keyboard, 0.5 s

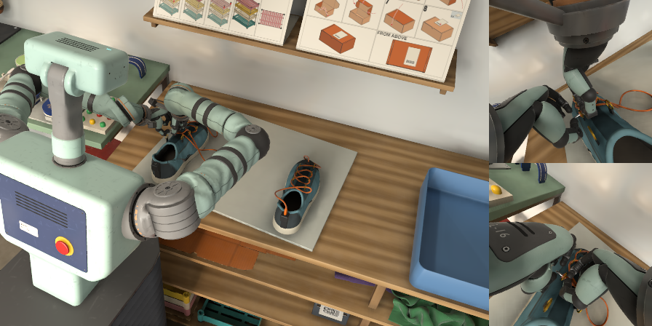R -165 1029 1183, -27 95 -14, 37 24 90, 0, tips 16 31 91, 16 45 92, 6 38 53. L -186 1026 1195, 39 92 3, -38 19 -90, 6, tips 14 -27 91, 15 -53 92, 6 -37 62. Base. Camera 1123, 4 70 72, 100 -5 0

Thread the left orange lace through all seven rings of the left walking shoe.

R> r1 L> d2 f2 s1 x1 thumb 0 -1 0 index 0 2 0
